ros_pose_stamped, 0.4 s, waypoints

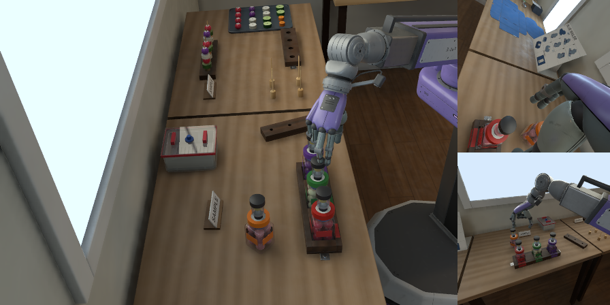R 644 236 287, 0 0 -100, 77 64 0, 69, tips 15 6 122, 23 90 123, 6 90 123, -9 31 78, -18 32 70. Base. Camera 1130 1054 1071, -21 -74 -64, -93 34 -9
pose: {position: {x: 0.6444, y: 0.2355, z: 0.2865}, orientation: {x: -0.424, y: -0.906, z: -0.002, w: 0.001}}
gripper: {position: 0.0695}
thumb: {thumb_x: 0.0152, thumb_y: 0.0056, thumb_z: 0.1219}
index: {index_x: 0.0233, index_y: 0.0899, index_z: 0.1226}
middle: {middle_x: 0.0065, middle_y: 0.0902, middle_z: 0.1226}
ring: {ring_x: -0.0086, ring_y: 0.0314, ring_z: 0.0781}
little: {little_x: -0.0184, little_y: 0.0323, little_z: 0.0702}
base: {forward: 0.0000, left: 0.0000, turn_left: 0.000}

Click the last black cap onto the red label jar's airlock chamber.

pose: {position: {x: 0.6447, y: 0.2360, z: 0.2955}, orientation: {x: -0.423, y: -0.906, z: -0.002, w: 0.002}}
gripper: {position: 0.0697}
thumb: {thumb_x: 0.0152, thumb_y: 0.0053, thumb_z: 0.1219}
index: {index_x: 0.0233, index_y: 0.0898, index_z: 0.1226}
middle: {middle_x: 0.0064, middle_y: 0.0904, middle_z: 0.1226}
ring: {ring_x: -0.0087, ring_y: 0.0316, ring_z: 0.0771}
little: {little_x: -0.0180, little_y: 0.0325, little_z: 0.0705}
